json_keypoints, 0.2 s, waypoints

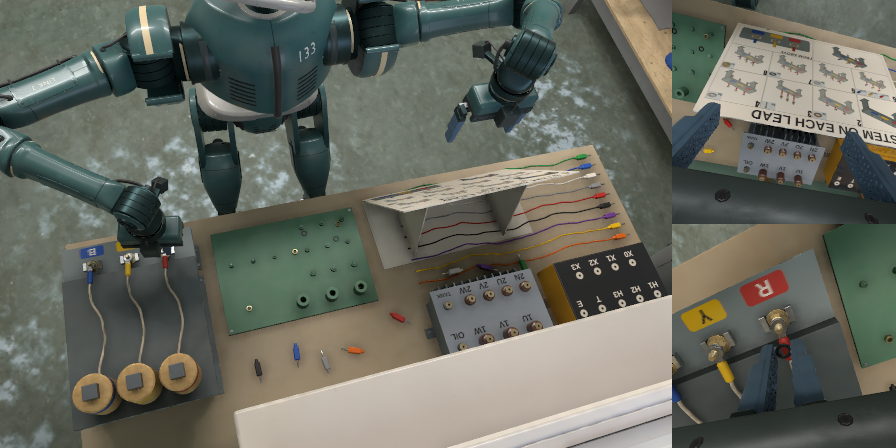R 349 -282 941, 0 1 -100, 17 99 1, 14. L 330 349 1182, 0 0 -100, 0 100 0, 110. Base. Camera 763 -141 1987, -35 20 -92, 25 96 11
{"right": {"points": [349.6, -283.3, 1060.9, 346.4, -299.2, 940.8, 352.2, -265.8, 941.1]}, "left": {"points": [329.6, 349.3, 1301.7, 329.6, 414.1, 1181.6, 329.8, 284.1, 1181.8]}, "base": [0.0, 0.0, 0.000]}

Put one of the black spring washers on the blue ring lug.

{"right": {"points": [346.7, -337.1, 1069.0, 343.7, -351.7, 949.0, 348.8, -322.6, 949.0]}, "left": {"points": [329.4, 349.0, 1301.7, 329.4, 414.0, 1181.7, 329.6, 284.0, 1181.7]}}
